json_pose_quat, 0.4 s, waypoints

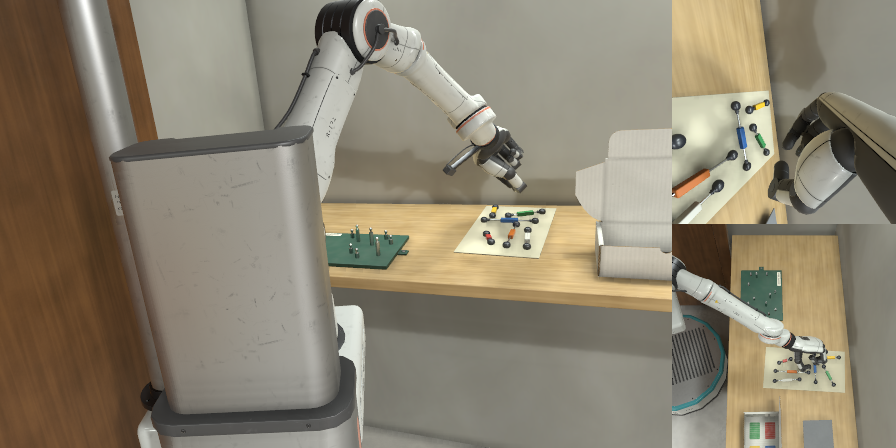R 657 -501 100, 7 -65 -76, 99 12 -2, 9, tips 24 45 155, 25 89 157, 9 62 105, -14 57 94, -30 56 85. Camera -706 -171 496, 94 10 -31, 7 -99 -11
{"arm": {"position": [0.657, -0.501, 0.100], "rotation": [0.256, 0.619, 0.704, -0.237], "gripper": 0.009, "thumb": [0.024, 0.045, 0.155], "index": [0.025, 0.089, 0.157], "middle": [0.009, 0.062, 0.105], "ring": [-0.014, 0.057, 0.094], "little": [-0.030, 0.056, 0.085]}}

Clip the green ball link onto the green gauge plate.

{"arm": {"position": [0.742, -0.533, 0.061], "rotation": [0.204, 0.620, 0.725, -0.220]}}
